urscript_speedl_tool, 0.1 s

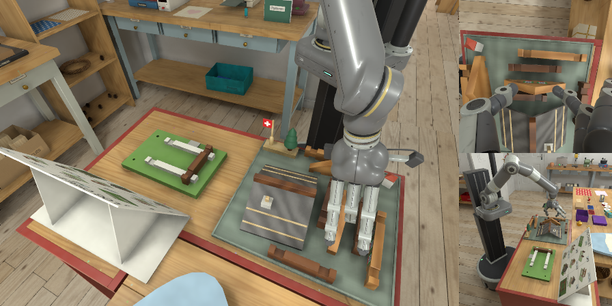R 258 515 344, 18 98 -8, -43 0 -90, 68, tips 0 -47 176, 30 125 157, 0 44 178, -30 125 157. Camera 633, -4 71 70, 100 5 0

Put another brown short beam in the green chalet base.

speedl(in_tool([0.086, 0.001, 0.088, -0.02, 0.07, -0.02]), a=5)
rq_move(142)
set_thumb([0.000, 0.000, 0.000])
set_index([0.000, 0.000, 0.000])
set_middle([0.000, 0.000, 0.000])
set_ring([0.000, 0.000, 0.000])
